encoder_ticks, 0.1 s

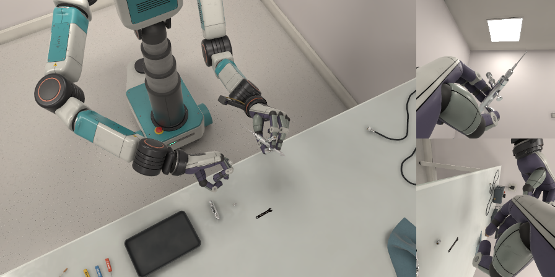R joints 77 35 -69 70 -65 43 69, 721 -74 990, 76 28 -59, -31 95 6, 0, tips 18 36 102, 19 61 103, 6 35 84, -8 31 76, -18 32 69. L joints 32 -6 -10 93 -41 -9 75, 711 52 1080, 89 -44 -12, -34 -46 -82, 21, tips 15 -29 122, 23 -65 122, 6 -66 123, -8 -29 64, -17 -31 56. Torso joints 368. Camera 1020 -264 1928, -42 20 -89, 45 89 -1
2928,2444,1265,2846,1309,2535,2828,0,18,36,102,19,61,103,6,35,84,-8,31,76,-18,32,69,2407,1982,1935,3104,1582,1946,2901,21,15,-29,122,23,-65,122,6,-66,123,-8,-29,64,-17,-31,56,368

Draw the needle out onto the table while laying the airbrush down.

2845,2458,1399,2864,1411,2585,2544,0,18,37,102,19,60,102,6,35,84,-8,31,75,-17,32,68,2407,1980,1936,3104,1582,1946,2900,6,18,-52,113,23,-56,120,6,-55,119,-8,-29,63,-16,-31,57,368
